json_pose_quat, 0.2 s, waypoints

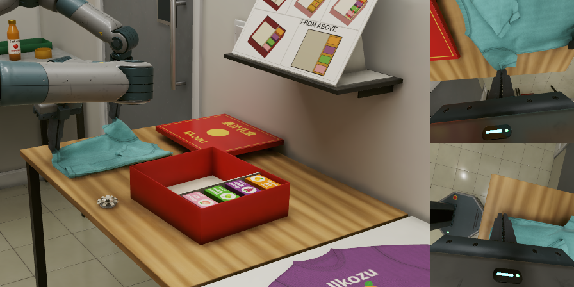R 446 125 42, -3 32 -95, 100 8 0, 3. L 667 174 95, -2 28 -96, -100 -7 0, 3. Base. Camera -193 -1679 714, 53 78 -33, 83 -55 2
{"right": {"position": [0.446, 0.125, 0.042], "rotation": [0.120, -0.670, -0.725, -0.110], "gripper": 0.003}, "left": {"position": [0.667, 0.174, 0.095], "rotation": [0.098, -0.725, 0.673, 0.105], "gripper": 0.003}, "base": [0.000, 0.000, 0.000]}

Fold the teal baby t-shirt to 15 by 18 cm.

{"right": {"position": [0.446, 0.118, 0.045], "rotation": [0.148, -0.665, -0.720, -0.137]}, "left": {"position": [0.669, 0.152, 0.102], "rotation": [0.122, -0.721, 0.669, 0.129], "gripper": 0.004}}
